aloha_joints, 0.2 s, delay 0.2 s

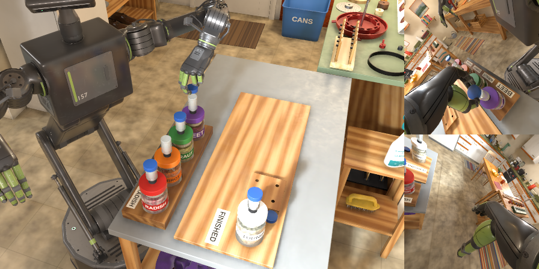R joints 54 83 -12 127 87 -98 39, 358 -351 281, 0 0 -100, 100 0 0, 96, tips 15 -12 123, 21 106 124, 4 106 125, -13 107 122, -28 104 102. L joints 106 84 -80 127 128 -79 -33, 298 245 241, 1 1 -100, -16 99 0, 32, tips 15 -24 124, 23 -71 125, 6 -71 125, -10 -42 56, -22 -42 51. Torso joints 375. Base. Camera 1112 -414 991, -56 48 -68, 65 76 0
[1.854, 1.466, -1.389, 2.208, 2.230, -1.375, -0.580, 0.34, 0.015, -0.024, 0.124, 0.023, -0.071, 0.125, 0.006, -0.071, 0.125, -0.010, -0.042, 0.056, -0.022, -0.042, 0.051, 0.934, 1.441, -0.209, 2.223, 1.523, -1.712, 0.682, 1.00, 0.015, -0.012, 0.123, 0.021, 0.106, 0.124, 0.004, 0.106, 0.125, -0.013, 0.107, 0.122, -0.028, 0.104, 0.102, 0.375, 0.000, 0.000, 0.000]

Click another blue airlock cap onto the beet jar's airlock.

[1.841, 1.471, -1.395, 2.214, 2.221, -1.363, -0.589, 0.18, 0.016, -0.038, 0.121, 0.022, -0.064, 0.124, 0.006, -0.065, 0.123, -0.010, -0.042, 0.056, -0.021, -0.041, 0.051, 0.934, 1.441, -0.209, 2.224, 1.522, -1.711, 0.682, 1.00, 0.015, -0.012, 0.123, 0.021, 0.106, 0.124, 0.004, 0.106, 0.125, -0.013, 0.107, 0.122, -0.028, 0.104, 0.102, 0.375, 0.000, 0.000, 0.000]
